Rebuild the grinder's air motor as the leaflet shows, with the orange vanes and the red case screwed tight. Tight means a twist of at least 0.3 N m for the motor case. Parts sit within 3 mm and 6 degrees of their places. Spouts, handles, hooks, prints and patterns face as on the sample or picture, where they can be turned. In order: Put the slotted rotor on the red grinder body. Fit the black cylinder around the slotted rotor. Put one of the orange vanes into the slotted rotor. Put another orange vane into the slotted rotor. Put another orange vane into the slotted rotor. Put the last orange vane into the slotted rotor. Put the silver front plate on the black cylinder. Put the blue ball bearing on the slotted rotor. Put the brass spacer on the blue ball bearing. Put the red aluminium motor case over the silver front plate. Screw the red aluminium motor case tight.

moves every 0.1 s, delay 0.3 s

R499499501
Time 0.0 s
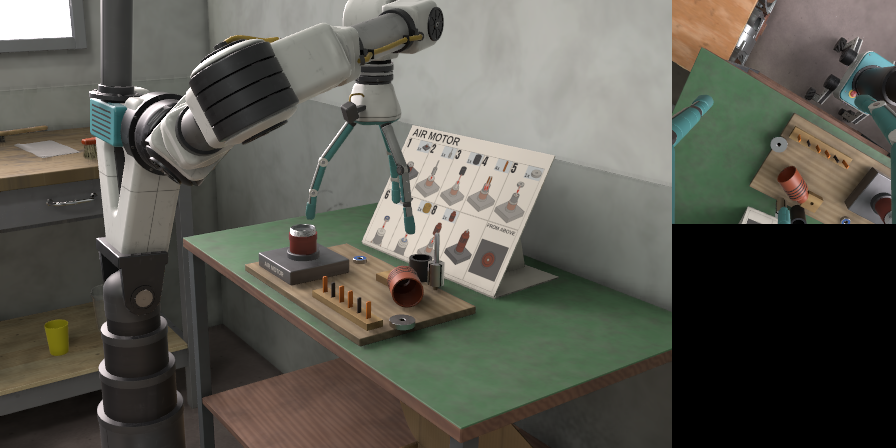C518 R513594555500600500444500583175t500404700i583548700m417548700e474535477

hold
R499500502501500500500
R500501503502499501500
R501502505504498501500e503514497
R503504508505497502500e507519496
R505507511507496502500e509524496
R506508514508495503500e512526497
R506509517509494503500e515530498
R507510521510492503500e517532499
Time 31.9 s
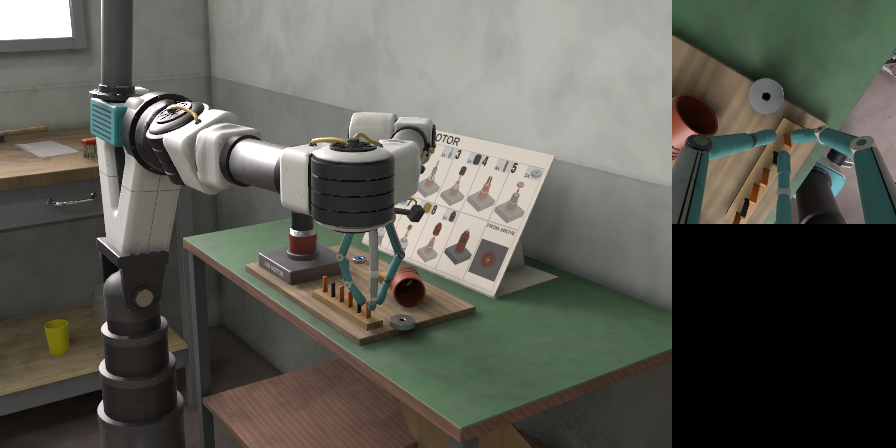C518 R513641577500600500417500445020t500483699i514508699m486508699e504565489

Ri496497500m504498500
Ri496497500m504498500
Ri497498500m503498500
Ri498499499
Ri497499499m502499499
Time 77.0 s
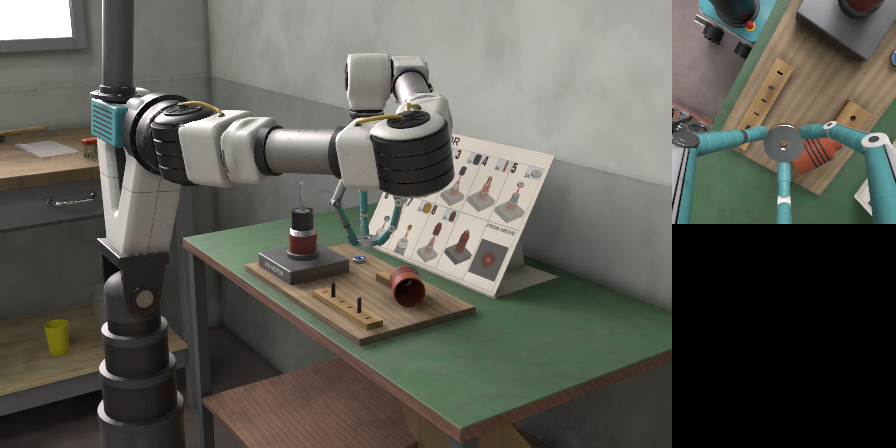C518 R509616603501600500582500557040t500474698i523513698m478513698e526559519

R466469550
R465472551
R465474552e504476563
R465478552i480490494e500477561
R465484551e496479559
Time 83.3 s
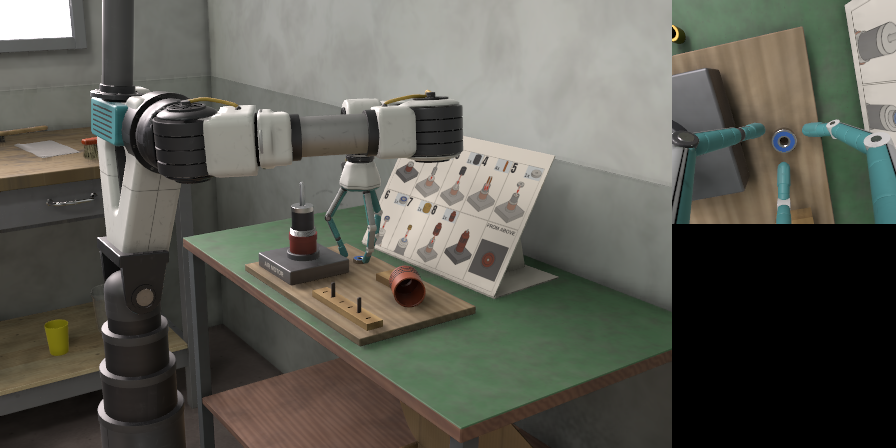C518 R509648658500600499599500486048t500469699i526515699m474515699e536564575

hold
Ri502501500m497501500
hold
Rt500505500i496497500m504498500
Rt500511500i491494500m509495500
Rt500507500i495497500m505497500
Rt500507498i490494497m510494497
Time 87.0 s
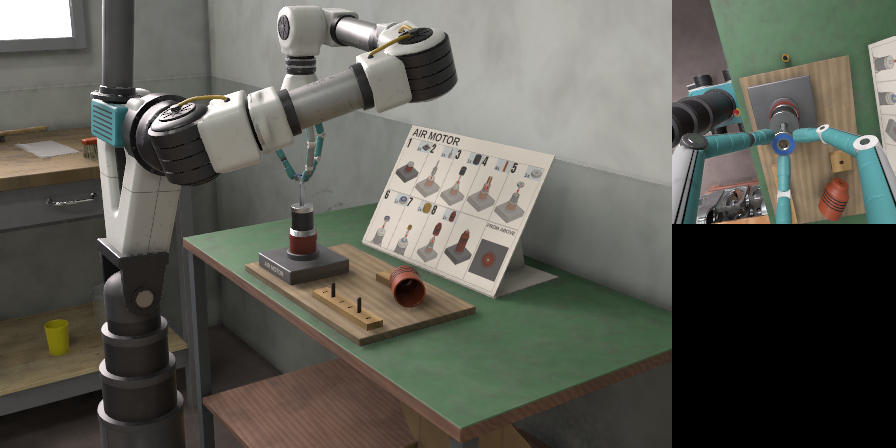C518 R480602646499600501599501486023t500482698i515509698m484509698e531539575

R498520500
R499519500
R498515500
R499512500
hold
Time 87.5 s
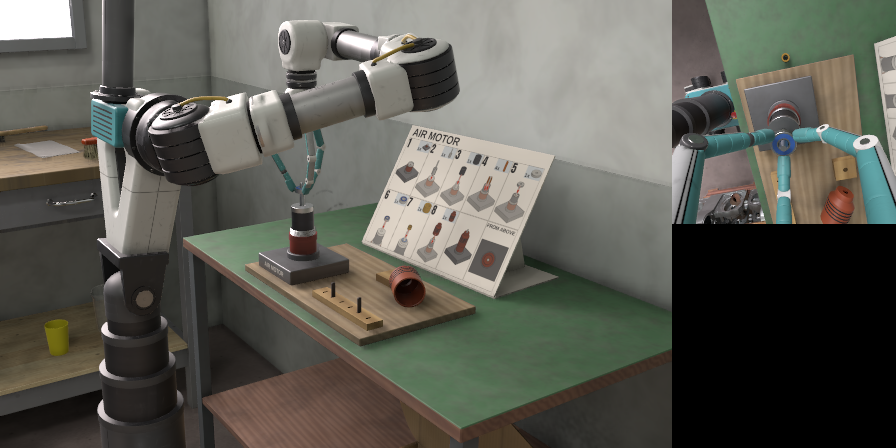C518 R480609647499600501599501486023t500482698i515509698m484509698e533543575

hold
hold
R498500500499500499500t500509498i488493496m511492496
R498499501498500499500t500501500i500500501m500500501
R498498501t500499500i501501500m499500500
R498497500t500498500i501501500m499501500
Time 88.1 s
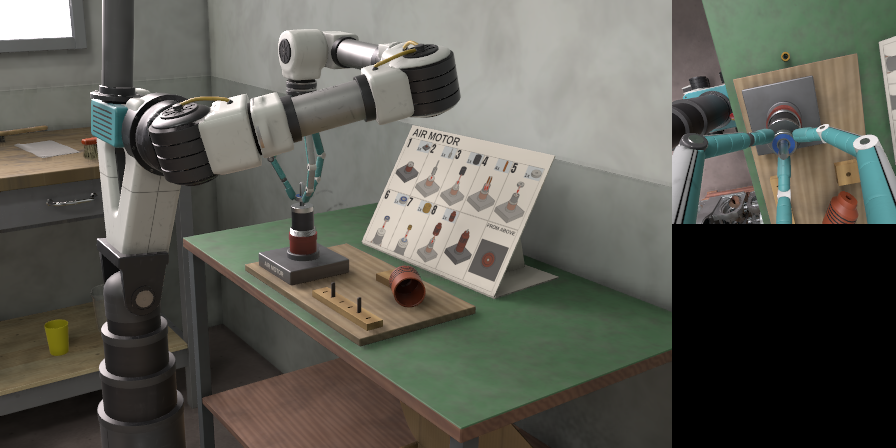C518 R480612647499600502599501486023t500482698i516508698m485509698e533544575

R499492500i501501499m499501499e500494496
R499488500t500498500i501501500m499501500
R498489501
R498494501i503501500m498501500
Rt500498501i503502501m497501501
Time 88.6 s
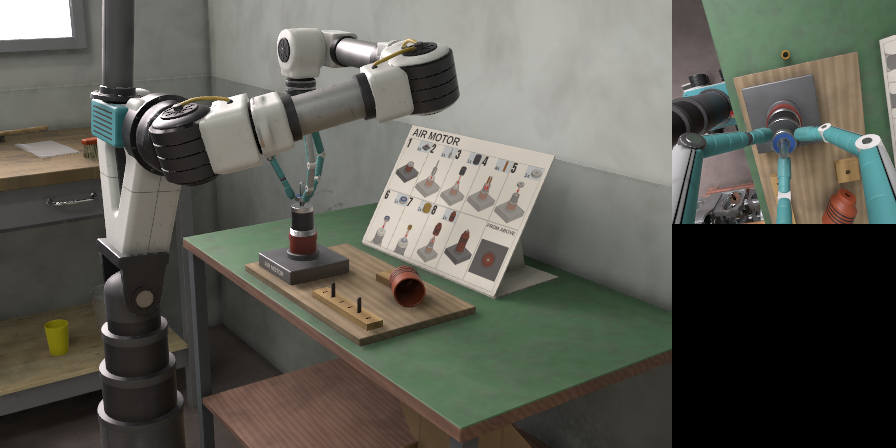C518 R480610647500600500599500486029t500479698i518510698m483511698e532542576

Rt500498501m497501501
Rt500498501
Ri501501500
Rt500505500i496498500m503498500
hold
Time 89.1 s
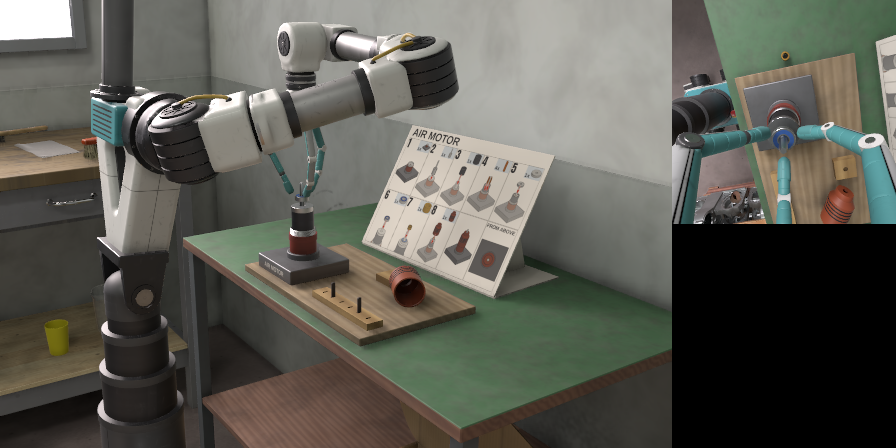C518 R480608647500600500599500486036t500476699i521512699m479512699e532541576

Rt500505500m504498500
R499499500500501500500t500505500i496498500m504498500
R499500500i496498500
R498502500500500500500i496498500m503498500
R498505501t500505498i494497498m506497498
R498507501t500501500i499499500m501499500
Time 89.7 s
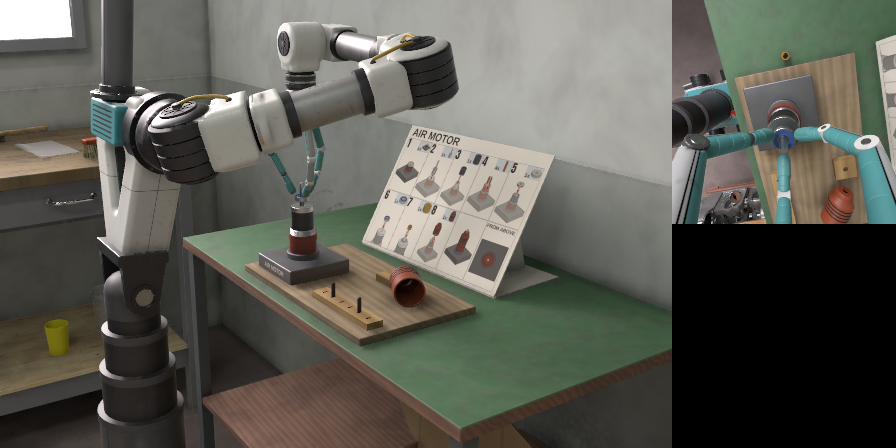C518 R480608647500600500599500485023t500483699i516510699m484509699e532541576

R499508501t500504499i495497499m504497499
R499510500t500506498i491494497m508495497
R499514500t500507498i490493497m510494497
R499517500t500508498i488493496m511493497
R499519500t500509497i487492495m512492496
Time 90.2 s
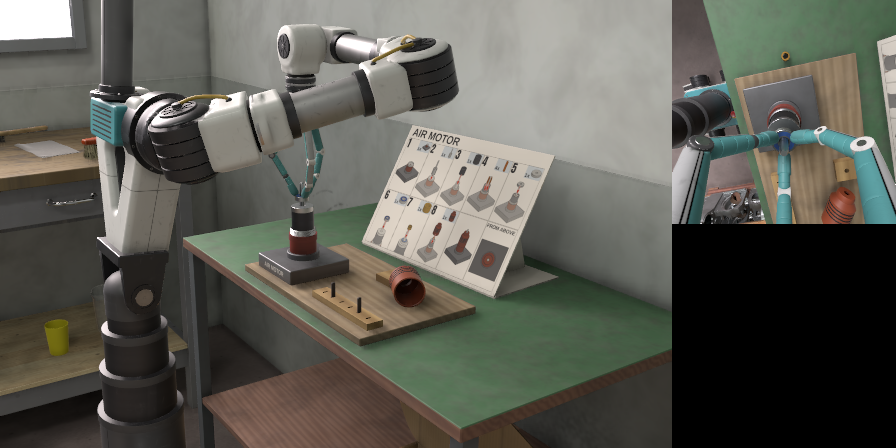C518 R480610647500600500599500486016t500487698i513508699m487508698e532542576

R499519500t500510497i486491495m514491495
R499517500t500511497i484490495m515490495
Rt500512496i483489494m516490494
Rt500514496i481489494m518489494
Rt500515495i480488492m519488493
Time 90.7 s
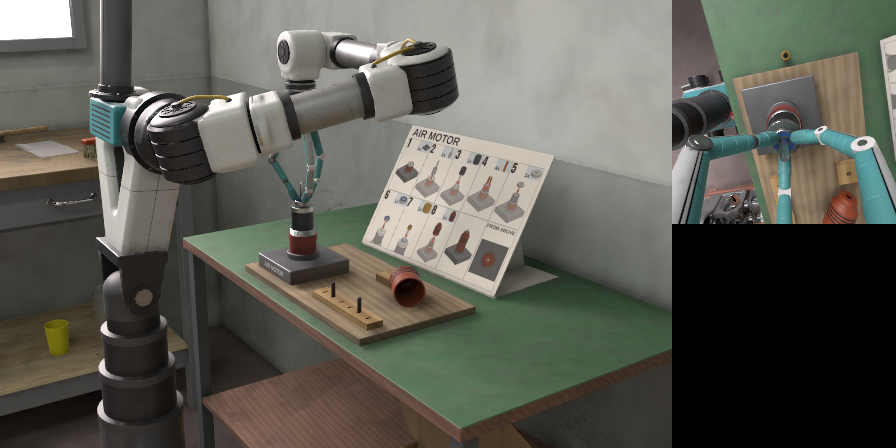C518 R480613647500600501599500486016t500487698i513508698m487508698e533544576

Rt500516495i479487492m520487492
Rt500517494i477486491m522487491
R500512500
R500507500t500510497i484490495m515490495
R500501500t500498500i497498499m502498499
R499498500t500490502i507504502m493503502
R499495500t500489502i509505502m492505502
R498492500t500488502i510506502m490506502
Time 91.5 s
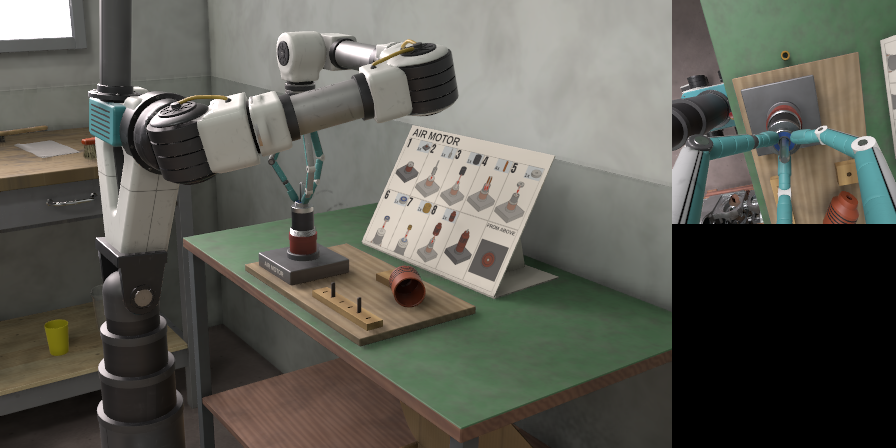C518 R480613647500600501599500486016t500487698i513508698m487508698e533544576

R498489500t500496501i504502501m496502501
R498480501500502500500t500501500m499500500
R497470503500504500500t500502500i499500500m501499500e495481497
R494459512500510500500e491476508
R490457523500515499500e488472518
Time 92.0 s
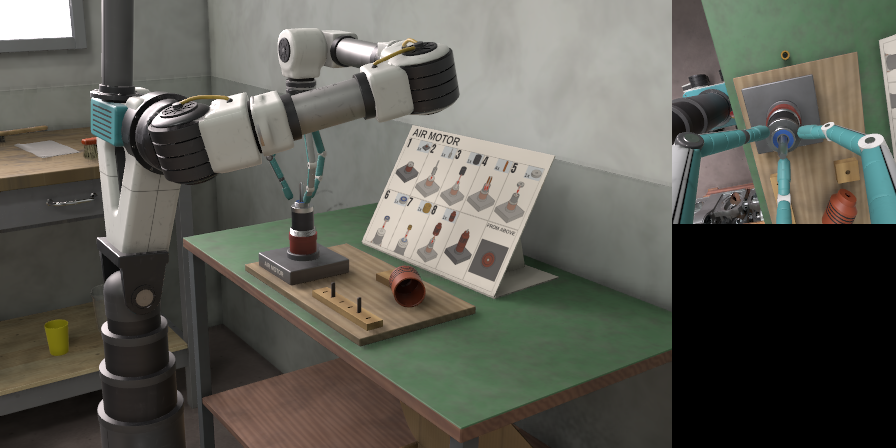C518 R480610647500600500599500486038t500474700i522513700m478513700e532543576

R485474537500517500500e486479533
R482497547500517500500e486488542
R483524546500517500500e490503542
R486543539500517500500e494517538
R489555529500517500500e498524530
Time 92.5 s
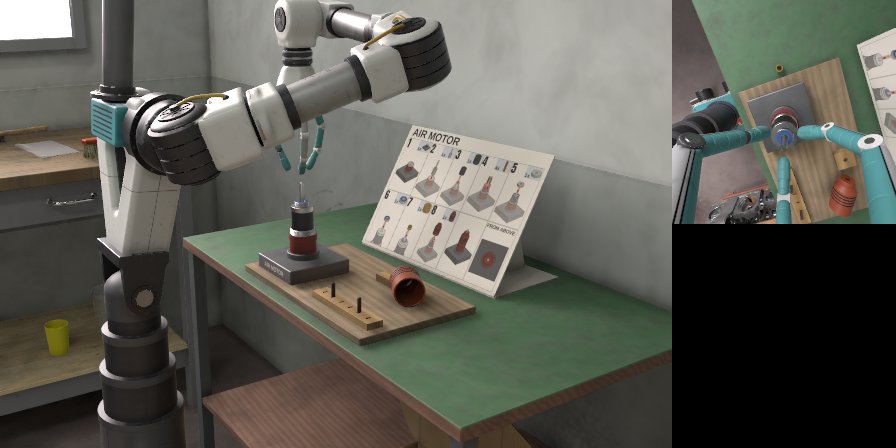C518 R477596655500600500595500468036t500476700i521513700m479512700e527532586

R491560522501516500500e500527524
R492561517501516499500
R493563513501515500500
R495562512501514500500
R496560510501513500500
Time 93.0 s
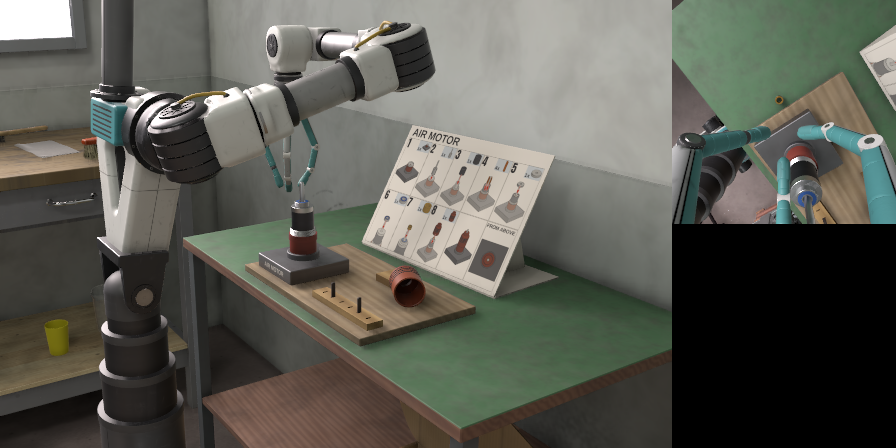C518 R471616670500600499584500446036t500476700i521513700m479512700e524541600

R496550508500511500500
R496538506500509499500
R497522504
R498510501
hold
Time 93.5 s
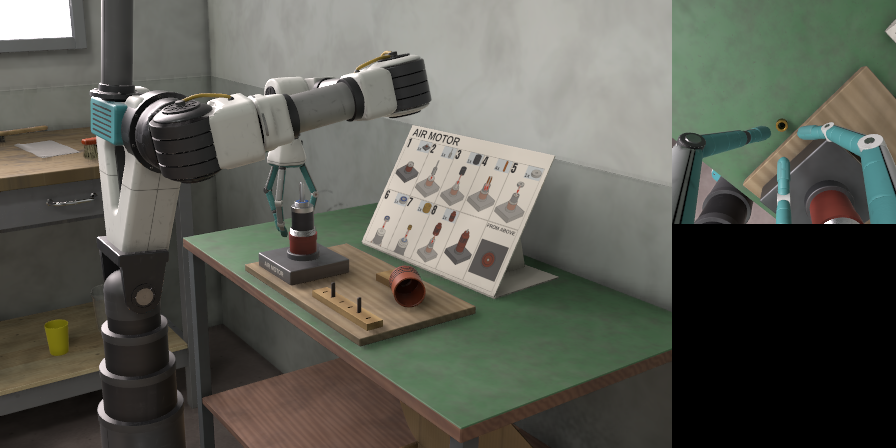C518 R470642674500600500572500430036t500476700i521513700m479512700e524553607

R499500500
hold
hold
R499508500
R499516500
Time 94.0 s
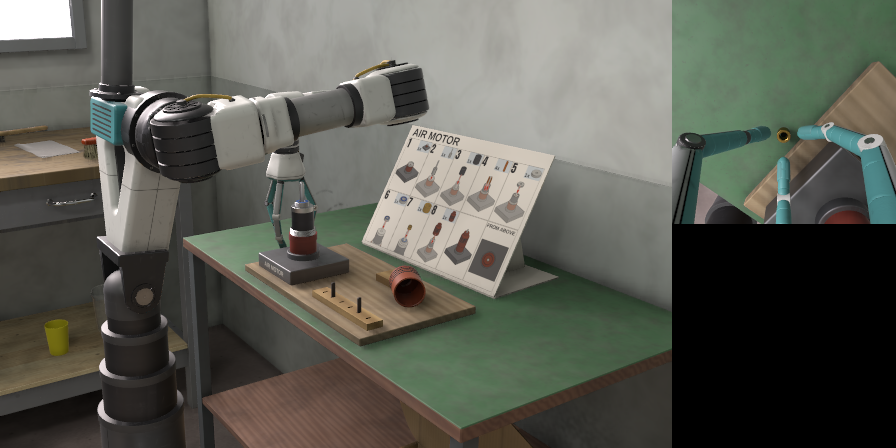C518 R469646675500600500569500428036t500476700i521513700m479512700e524554608

R498519500
R498516500
Re501503500
R499504500
Rm499503501
R499501500500500500500
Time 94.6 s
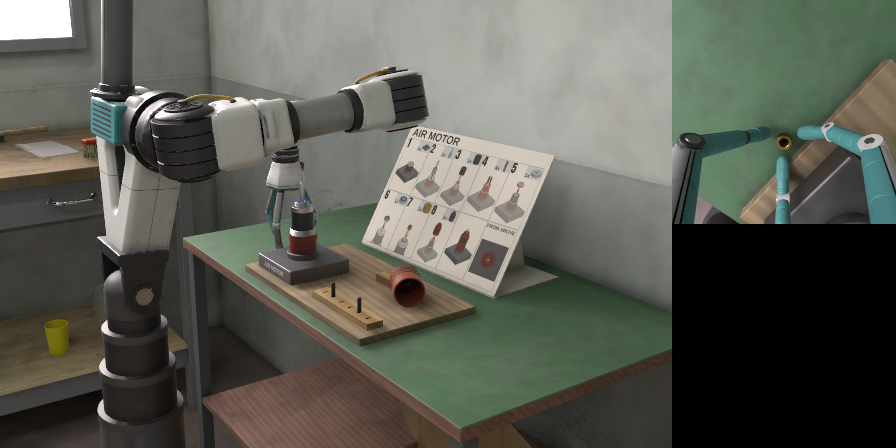C518 R469652675500600500569500428035t500476700i521513700m480510699e524558609

hold
Rm499504501
R500500500t500506500i495497500m505499501
Rt500512500i490494500m509496501
Rt500504499i495497499m505499499
Rt500508497i489493496m511494496
Rt500512496i485491494m515491494
